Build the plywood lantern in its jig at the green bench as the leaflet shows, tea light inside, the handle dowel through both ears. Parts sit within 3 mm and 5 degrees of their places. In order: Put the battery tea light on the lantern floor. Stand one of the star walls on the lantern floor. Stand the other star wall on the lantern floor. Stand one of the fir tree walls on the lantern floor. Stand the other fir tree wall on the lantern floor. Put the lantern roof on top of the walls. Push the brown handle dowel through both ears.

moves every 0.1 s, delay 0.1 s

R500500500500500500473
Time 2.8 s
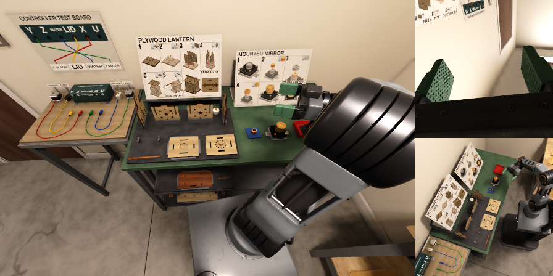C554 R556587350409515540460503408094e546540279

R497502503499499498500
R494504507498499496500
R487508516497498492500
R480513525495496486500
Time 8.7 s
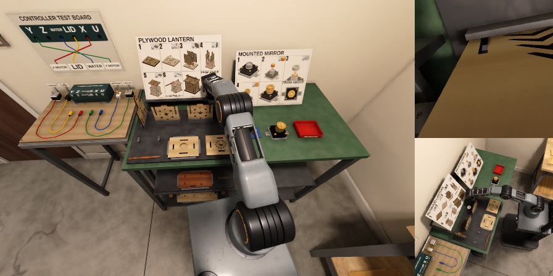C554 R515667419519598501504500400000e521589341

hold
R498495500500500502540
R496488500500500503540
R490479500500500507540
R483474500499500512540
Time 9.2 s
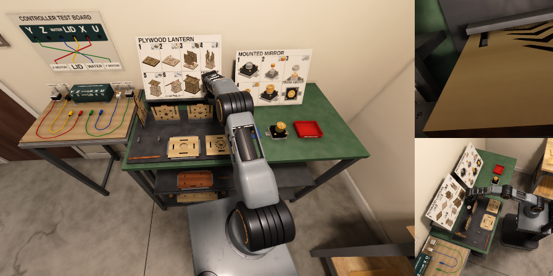C554 R513662419514599501504500400000e521587340

R476475499499500518540
R471482498499500522540
R470490498498500523540
R473495499498500521540
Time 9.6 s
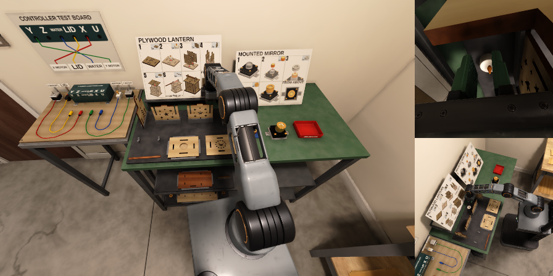C554 R501654419484599500504500400032e523583338

R479498499499500518500
R484499499500500514500
R489499499500500509500
R493500500499500505500
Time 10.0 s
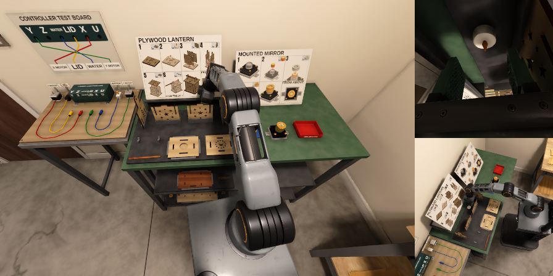C554 R494653419464593499504501400063e524583339

R497500500499500503500
hold
hold
hold
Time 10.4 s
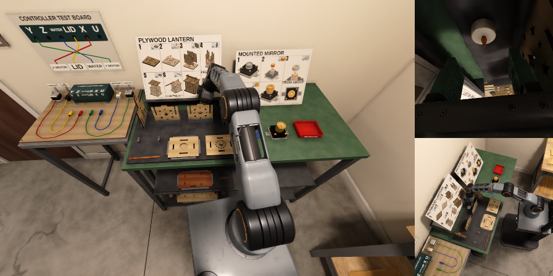C554 R493653419462592499504500400063e524584339

R496505499500500500491
R492511498
R490517498500500501500
R490520498
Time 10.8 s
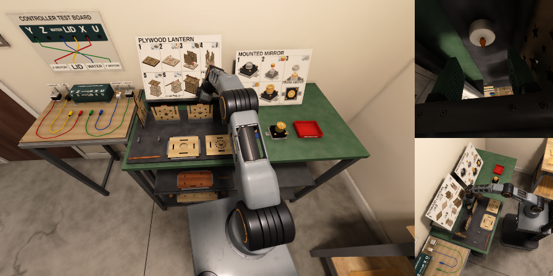C554 R491657418461592498504500400054e523585339

R493519499
R496517499501500500500
R499514500
R500510500
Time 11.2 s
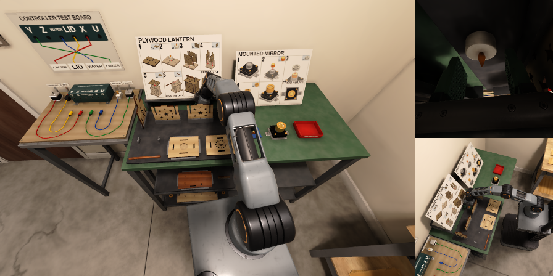C554 R488665418461592499504501400054e522588340

hold
R500501500
R500500500500500500460
R500500500500500500460
R500500500500500500460
hold
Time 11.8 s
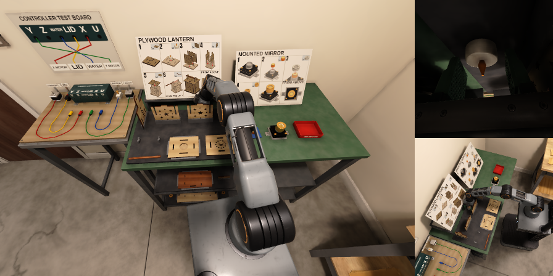C554 R488666418461592499504501400054e522589341

hold
hold
hold
R500500500500500500460
R500500500500500500460
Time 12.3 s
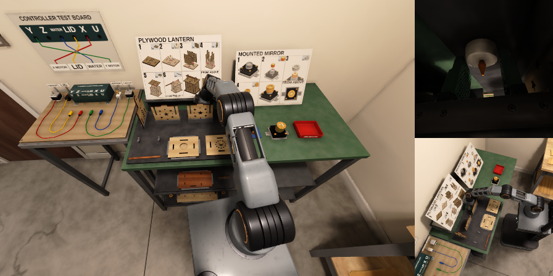C554 R488666418461592499504501400036e522589341

hold
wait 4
R500493500
R500485500
R500472501
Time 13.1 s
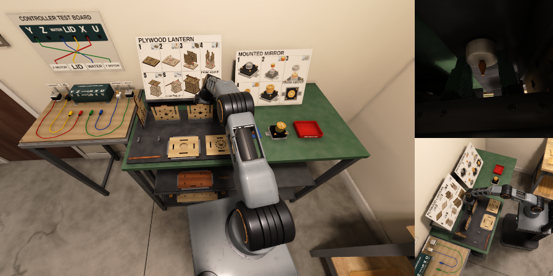C554 R488664418461592499504501400035e522588340

R500460502
R500451502
R500448501
R499447500
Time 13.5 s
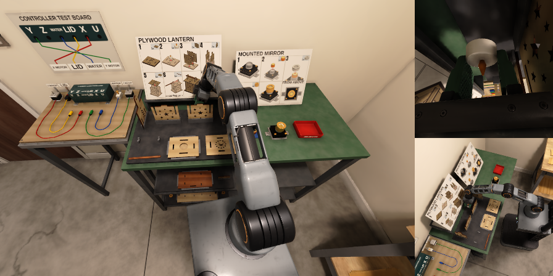C554 R488646419461592500504501400035e522581337

R498451496
R495461485
R491473471
R487488459
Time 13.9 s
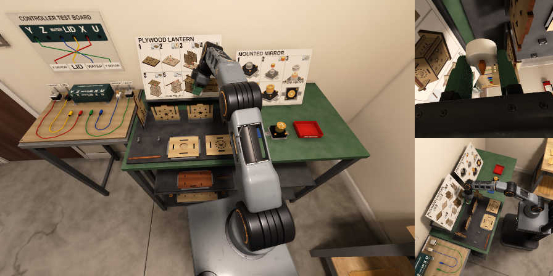C554 R487627414461592500504501400035e522570330

R486500452
R485506449
R485507449
R486508449
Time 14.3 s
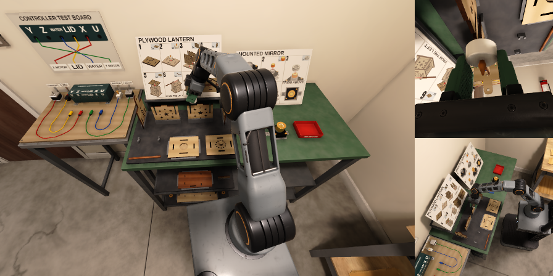C554 R480627394461592500504501400035e521555314

R486509449
R486515451
R487522455
R488532461
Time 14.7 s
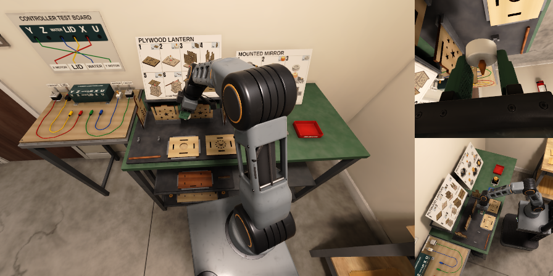C554 R474633373461592500504501400035e521548302

R491539469
R494542480
R497541488
R499535494
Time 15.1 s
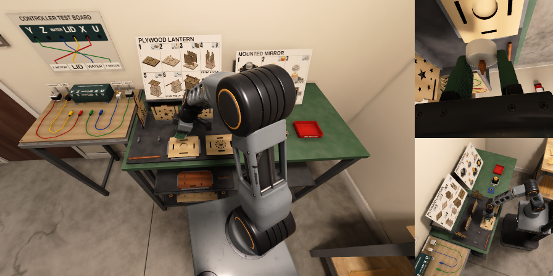C554 R470650361461592499504501400035e517549304

R500528498
R500518500
R500511500
R500505500
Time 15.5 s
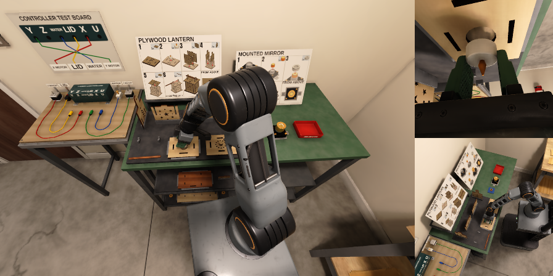C554 R470660360461592499504501400035e515553308

hold
hold
hold
R500501500
R500503499
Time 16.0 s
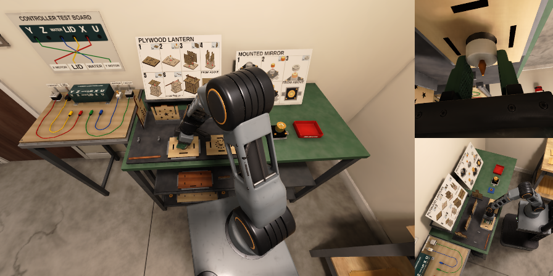C554 R470661360461592499504501400035e515553309

R501505499
R501506500
R500506500
R500505500
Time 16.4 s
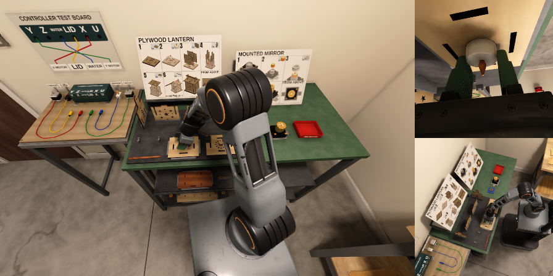C554 R470664360461592499504501400035e514554310

R500504500
hold
R500501500
hold
hold
R500501500500500500517
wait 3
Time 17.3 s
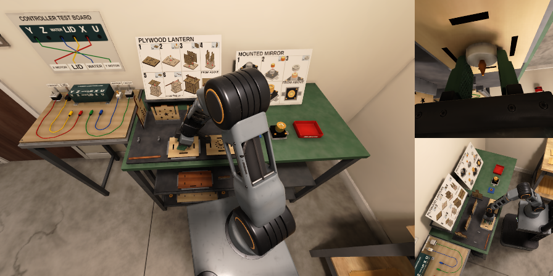C554 R470664360461592499504501400035e514554310

hold
hold
hold
hold
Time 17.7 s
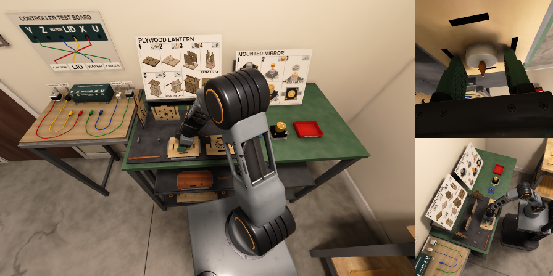C554 R470665360461592499504501400052e514554310

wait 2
R500494500
R500485500500500501500
R500472500500500502500
R500461501500500503500
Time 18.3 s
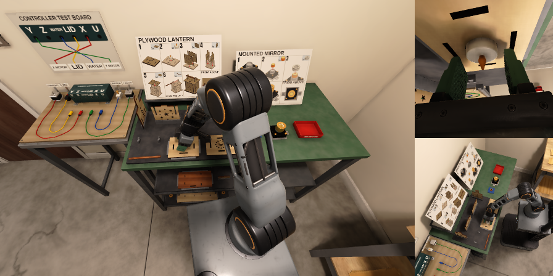C554 R470660360460592499504501400052e516552307

R502453504499500504500
R506451510499500504494
R512456521500500505500
R518464530499500505500
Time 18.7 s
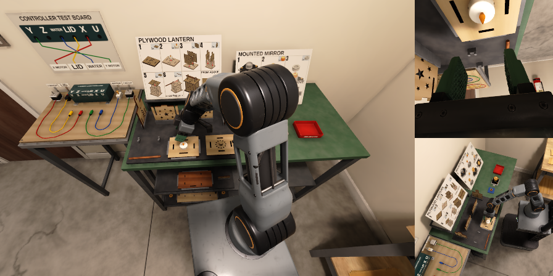C554 R472640363455589499504501400052e522546300

R523477537499499505500
R525488542500499504500
R525495542500500504500
R523498537500500503500
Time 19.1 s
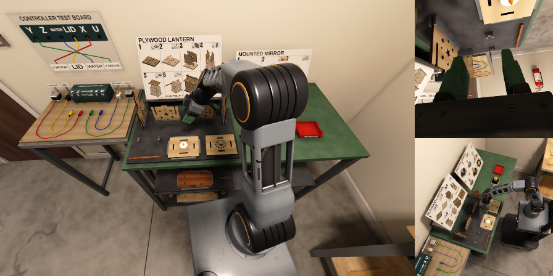C554 R482631379449586498505501400046e526550308

R519500530500500502500
R514500523500500502500
R509500516
R506500510
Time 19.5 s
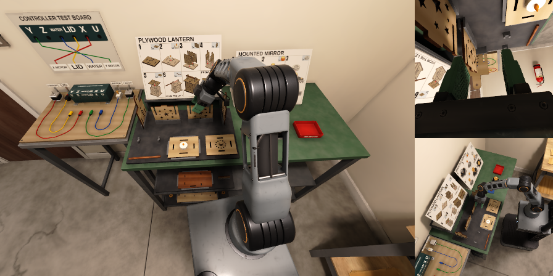C554 R490631391446584498505500400046e528555316

R502500505
hold
R500500500
hold
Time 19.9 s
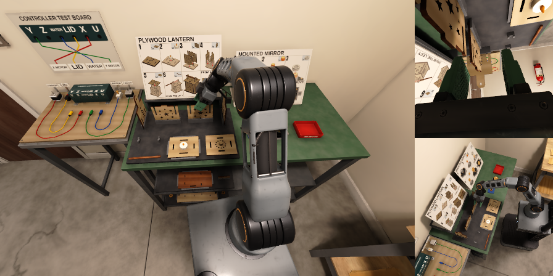C554 R490631393446584498505501400046e528555317

R500500500500500501474
R500502505
R500505510500500500500
R499508519
R498512524
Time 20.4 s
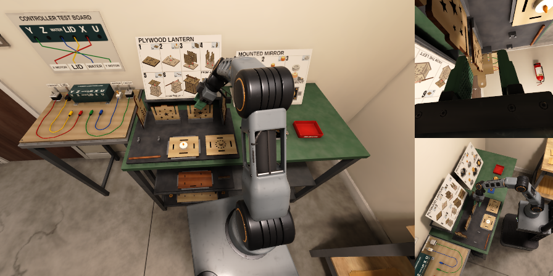C554 R490632396445584498505501400027e528559320

R499518520
R500522511
R500521505
R500520502500501500500
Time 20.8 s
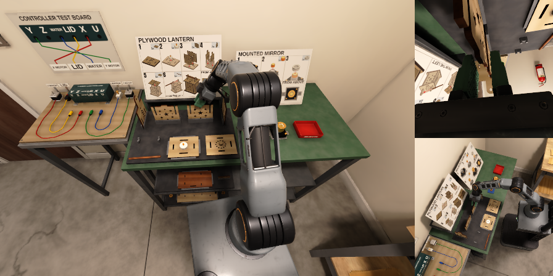C554 R490640403445584498505500400020e527566327

R500515500
R500509499
R500503500
R500501500
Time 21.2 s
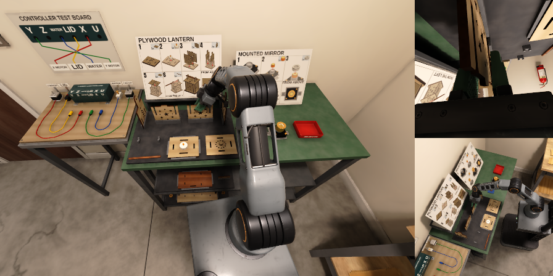C554 R490646403445584498504500400020e527567328

R500500500500500500480
hold
hold
hold
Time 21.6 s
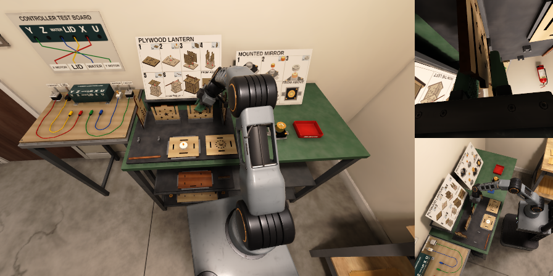C554 R490646403445584498504500400010e527567328

hold
hold
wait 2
R500494500
R500486500
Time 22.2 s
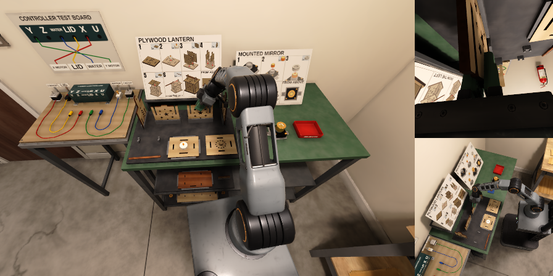C554 R490646403445584498504500400006e527567328

R500476499
R499469497
R496470489
R493475479
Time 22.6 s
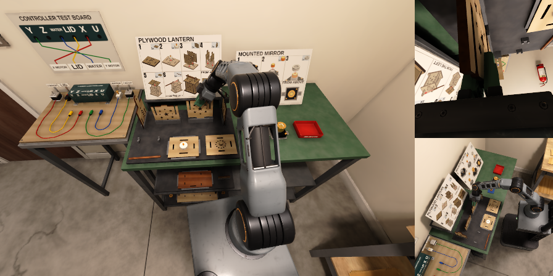C554 R490635402445584498504501400006e527561323

R488486465
R484495455
R482499450
R482500450
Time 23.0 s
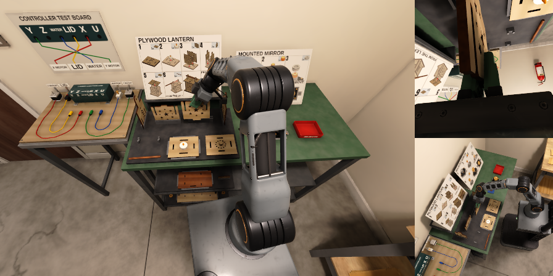C554 R484630386445584499504501400006e526551310

R483500450
R483500451
R484500453
R485502457
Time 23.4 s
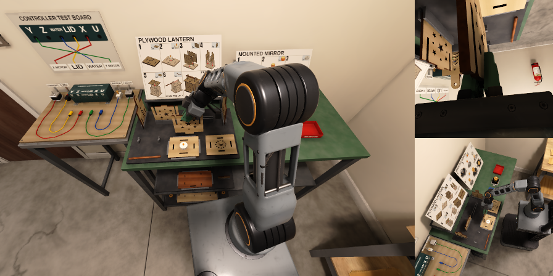C554 R476630365445584499504501400006e526544295

R488508465
R491514474
R495519485
R498522493
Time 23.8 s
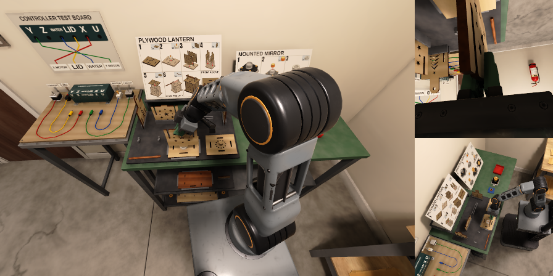C554 R471634351445584498504500400006e526542290

R500518498
R500511500
R500505500
hold
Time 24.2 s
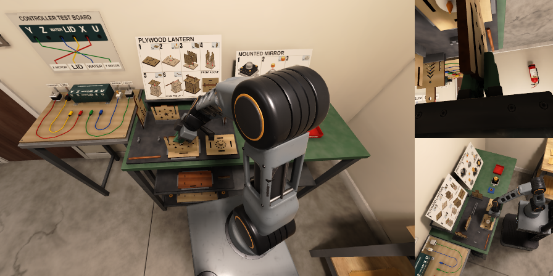C554 R471641350445584498504500400006e524543293

hold
hold
R500501500
R500503501
R500505501
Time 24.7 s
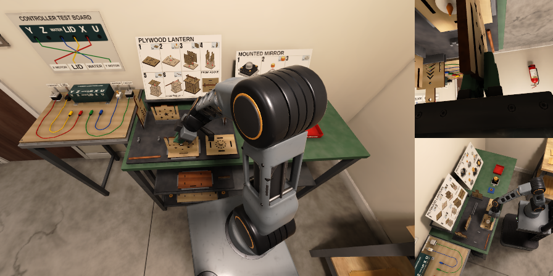C554 R470642350445584498504500400006e524544293

R500505500
R500505500
R500505500
R500505500
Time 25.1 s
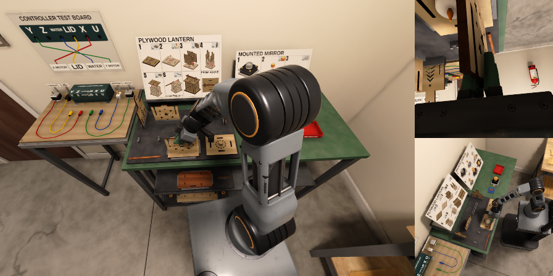C554 R470644350445584498504500400006e523544295

R501505500
R501504500
hold
R500500500
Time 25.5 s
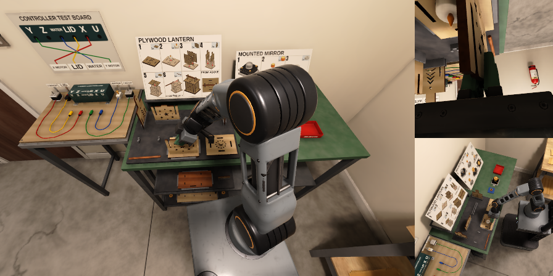C554 R471645350445584498504500400006e523545296

hold
hold
hold
hold
hold
R500500500500500500520
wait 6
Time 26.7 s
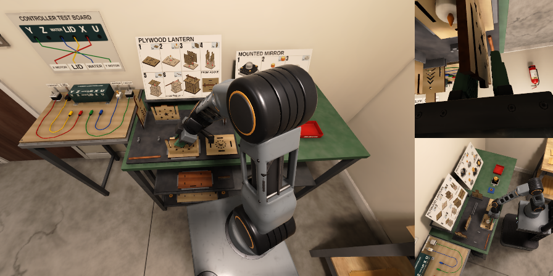C554 R471646350445584498504500400026e523545296

hold
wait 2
R500493500
R500485500
R500472500500500501500
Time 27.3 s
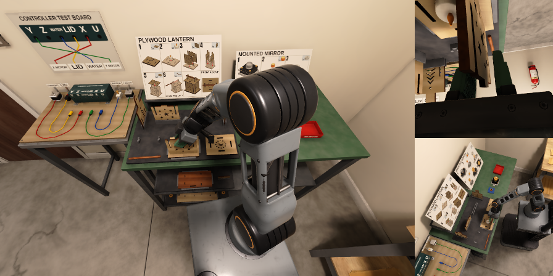C554 R471644350445584498504500400026e524544294

R498463503500500501520
R493464511500500501500
R486472522500500501500
R479487534
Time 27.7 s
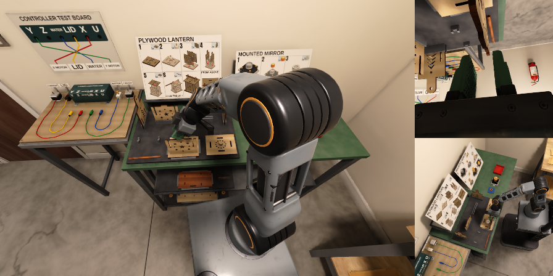C554 R468629354444583498504501400026e525542290

R474498542500500501500
R472504545
R472505546500500502500
R474505542
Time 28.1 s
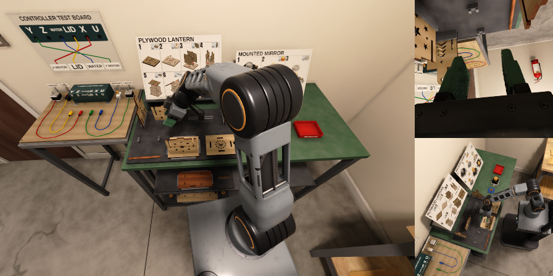C554 R458628371443582498504500400046e517551306

R476505539
R480504532
R485503525
R490502517501500502500
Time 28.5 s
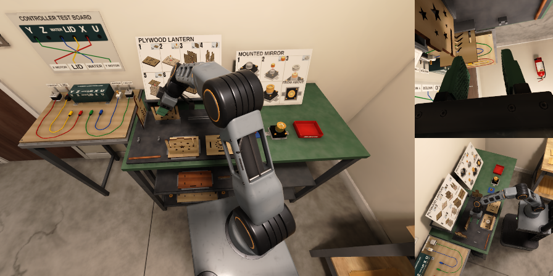C554 R449630387443582497504500400046e511561317

R494502510
hold
hold
hold
